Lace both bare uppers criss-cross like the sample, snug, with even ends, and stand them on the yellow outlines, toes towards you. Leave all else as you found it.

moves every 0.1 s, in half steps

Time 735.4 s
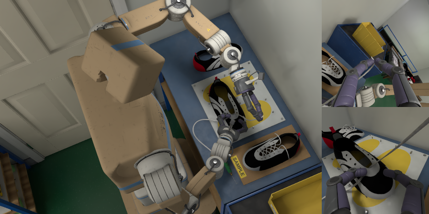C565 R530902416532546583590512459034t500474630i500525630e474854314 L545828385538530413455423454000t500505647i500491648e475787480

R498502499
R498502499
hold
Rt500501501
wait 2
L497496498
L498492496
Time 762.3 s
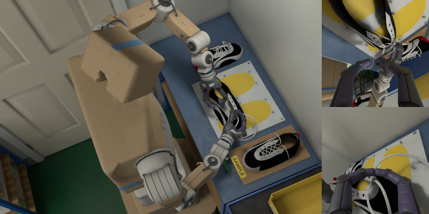C565 R538899419548524584547574452000t500493630i500506631e472854322 L511888424524582448593465488020t500519646i500482646e458807495

R500502496501506510500
hold
hold
L498498499
L501498498504504498500
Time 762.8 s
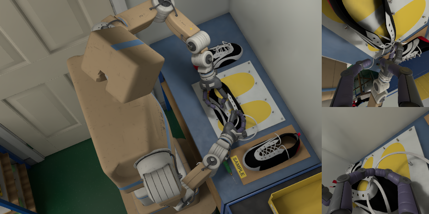C565 R538900418549526583541577451000t500493630i500506631e471854322 L511888424524582448593465488020t500519646i500482646e458807495

L506496494523522486500
L515496488544544473500
L522496483562564463500
L525496482570572458500
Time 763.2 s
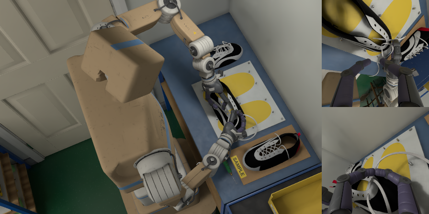C565 R538900418550526583541577451000t500493630i500506631e471854322 L514888423526590464578459454020t500519646i500482646e466802488

L520496486562564463500
L512496491546546472500
L505496496524524484500
hold
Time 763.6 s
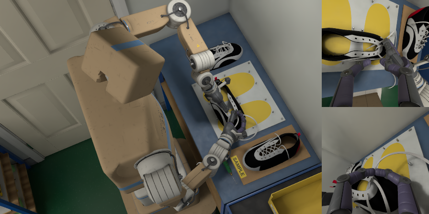C565 R538900418550526583541577451000t500493630i500506631e471854322 L518888421536592483547467419020t500519646i500482646e474797478

L498498499
hold
hold
hold
L506502525486518503500
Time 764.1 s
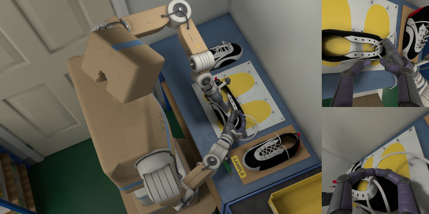C565 R538900418550526583541577451000t500493630i500506631e471854322 L518888421537592484547467418020t500519646i500482646e475797478

L516506550471534508500
R497498501 L520514566460534511500
L517522560458522514500
L509518538470510510500
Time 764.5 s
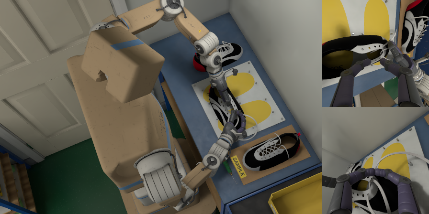C565 R538900418550526583541577451000t500493630i500506631e471854322 L521891431523587457534451420020t500519646i500482646e467799489

L504506516485504505500
hold
hold
hold
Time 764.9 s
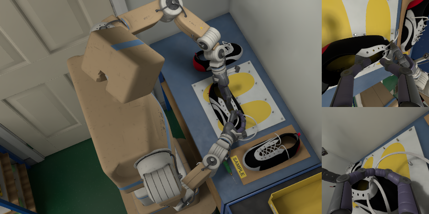C565 R538900418549526583541577451000t500493630i500506631e470854322 L522892434520585451534447422020t500519646i500482646e466801489

hold
L498510499498502496500
L498524499496502495500
L498534499494504494500
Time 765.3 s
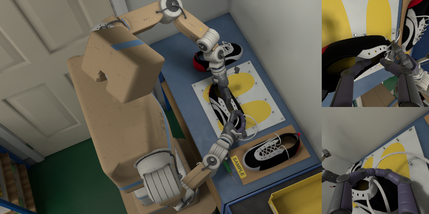C565 R538900418549526583541577451000t500493630i500506631e471854322 L522896434521583449532445423020t500519646i500482646e466803489

L501536498493504493500
L500534496491504492500
L502528492489506491500
L506518487487508490500
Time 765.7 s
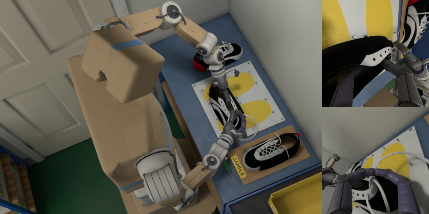C565 R538900418550526583541577451000t500493630i500506631e470854322 L523902433523579443527439426020t500519646i500482646e465809486

L508510484487510487500
L509504482487510487500
L510502480486510489500
L508502479491506492500
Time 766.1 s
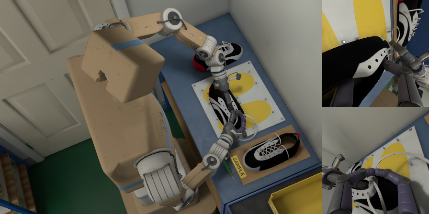C565 R538900418550526583541577451000t500493630i500506631e470854322 L525904429525570433516429431020t500519646i500482646e464815483

L506504483496502495500
L505504484
L504504486
L502504489499500497500
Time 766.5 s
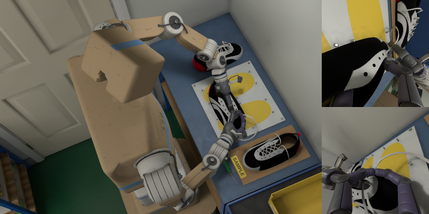C565 R538900418550526583541577451000t500493630i500506631e470854322 L526905426525569432514428432020t500519646i500482646e465817479

L501502491500500496500
L500498496501500494500
L500496500502500492500
hold
